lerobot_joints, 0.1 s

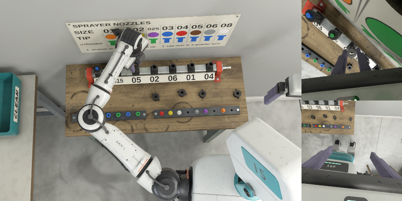R joints 152 22 -95 79 -34 116 -112, 300 -100 494, 0 0 -100, 0 -100 0, 128. L joints 100 56 -99 81 96 -91 81, 517 385 127, -1 0 -100, 84 -55 -1, 30. Torso joints 385. Base. Camera 47 279 1399, 25 2 -97, 6 -100 -1
{"right_j1.pos": 151.7, "right_j2.pos": 22.3, "right_j3.pos": -95.3, "right_j4.pos": 79.4, "right_j5.pos": -33.9, "right_j6.pos": 115.6, "right_j7.pos": -111.9, "right_grip.pos": 100, "left_j1.pos": 100.1, "left_j2.pos": 56.3, "left_j3.pos": -98.7, "left_j4.pos": 80.7, "left_j5.pos": 95.5, "left_j6.pos": -91.1, "left_j7.pos": 80.9, "left_grip.pos": 24, "t1.pos": 385.3, "forward.pos": 0.0, "left.pos": 0.0, "turn_left.pos": 0.0}

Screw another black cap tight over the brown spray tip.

{"right_j1.pos": 151.6, "right_j2.pos": 22.3, "right_j3.pos": -95.3, "right_j4.pos": 79.4, "right_j5.pos": -33.9, "right_j6.pos": 115.6, "right_j7.pos": -111.9, "right_grip.pos": 100, "left_j1.pos": 100.0, "left_j2.pos": 56.1, "left_j3.pos": -98.7, "left_j4.pos": 80.5, "left_j5.pos": 95.5, "left_j6.pos": -91.0, "left_j7.pos": 81.3, "left_grip.pos": 16, "t1.pos": 385.3, "forward.pos": 0.1, "left.pos": 0.0, "turn_left.pos": 0.0}
